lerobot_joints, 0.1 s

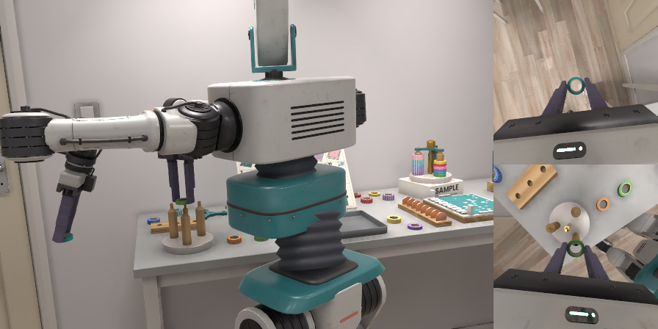R joints 87 1 -83 87 -93 96 -21, 405 70 162, 0 0 -100, -96 -29 0, 44. L joints 110 80 -115 125 -109 88 -79, 399 422 149, 19 28 -94, 82 -57 0, 45. Torso joints 379. Base. Camera -773 776 509, 76 -62 -19, -63 -77 -5
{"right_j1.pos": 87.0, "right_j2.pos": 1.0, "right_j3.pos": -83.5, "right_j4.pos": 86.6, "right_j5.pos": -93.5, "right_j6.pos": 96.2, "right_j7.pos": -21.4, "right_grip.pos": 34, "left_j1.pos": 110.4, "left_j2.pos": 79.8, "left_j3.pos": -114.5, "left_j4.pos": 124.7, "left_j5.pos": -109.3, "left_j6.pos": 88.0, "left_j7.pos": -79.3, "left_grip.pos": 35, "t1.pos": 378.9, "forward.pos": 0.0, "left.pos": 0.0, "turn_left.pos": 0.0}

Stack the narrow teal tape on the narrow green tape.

{"right_j1.pos": 86.9, "right_j2.pos": 1.0, "right_j3.pos": -83.5, "right_j4.pos": 86.7, "right_j5.pos": -93.5, "right_j6.pos": 96.1, "right_j7.pos": -21.4, "right_grip.pos": 23, "left_j1.pos": 110.4, "left_j2.pos": 79.7, "left_j3.pos": -114.5, "left_j4.pos": 124.6, "left_j5.pos": -109.2, "left_j6.pos": 88.0, "left_j7.pos": -79.2, "left_grip.pos": 23, "t1.pos": 378.9, "forward.pos": -0.1, "left.pos": -0.1, "turn_left.pos": 0.0}
